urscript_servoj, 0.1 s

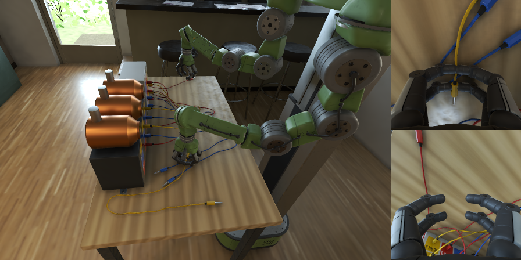R joints 46 -8 77 38 129 135 -47, 392 -521 99, -1 0 -100, -65 76 1, 34, tips 18 -25 131, 18 25 130, -18 25 130, -18 -25 131. L joints -18 -18 55 64 137 127 -42, 445 67 -4, -1 -3 -100, 96 -28 0, 0, tips 18 5 129, 18 -4 129, -18 -13 128, -18 10 128. Torso joints 708. Base. Camera 519 620 672, -14 -74 -66, -99 13 6
servoj([0.7989, -0.1375, 1.3362, 0.6553, 2.2501, 2.3625, -0.8214]) # right
rq_move(187) # right
set_thumb([0.018, -0.025, 0.131]) # right
set_index([0.018, 0.025, 0.130]) # right
set_middle([-0.018, 0.025, 0.130]) # right
set_ring([-0.018, -0.025, 0.131]) # right
servoj([-0.3199, -0.3087, 0.9677, 1.1095, 2.3940, 2.2097, -0.7345]) # left
rq_move(255) # left
set_thumb([0.018, 0.005, 0.129]) # left
set_index([0.018, -0.004, 0.129]) # left
set_middle([-0.018, -0.013, 0.128]) # left
set_ring([-0.018, 0.010, 0.128]) # left
set_torso([0.708])
set_base([0.000, 0.000, 0.0000])

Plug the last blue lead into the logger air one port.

rq_move(188) # right
servoj([-0.3191, -0.3167, 0.9826, 1.1126, 2.3820, 2.2252, -0.7445]) # left
set_thumb([0.018, -0.013, 0.114]) # left
set_index([0.018, 0.023, 0.104]) # left
set_middle([-0.018, 0.015, 0.107]) # left
set_ring([-0.018, -0.018, 0.105]) # left
